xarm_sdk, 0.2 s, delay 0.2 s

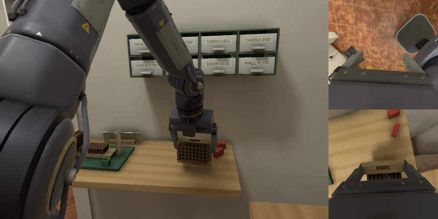R 537 -426 80, 34 -12 -93, -33 -95 0, 100. L 339 248 253, 9 2 -100, -77 -63 -8, 110. Camera -137 -355 395, 96 2 -29, 1 -100 -4
right.set_servo_cartesian([537.2, -426.0, 80.5, 179.9, -21.4, -19.0])
right.set_gripper_position(771)
left.set_servo_cartesian([339.3, 248.0, 252.6, -175.6, -2.4, -50.9])
left.set_gripper_position(850)

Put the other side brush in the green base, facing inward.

right.set_servo_cartesian([540.6, -340.6, 119.8, 180.1, -21.2, -44.1])
right.set_gripper_position(655)
left.set_servo_cartesian([339.4, 249.0, 252.3, -175.7, -2.4, -50.9])
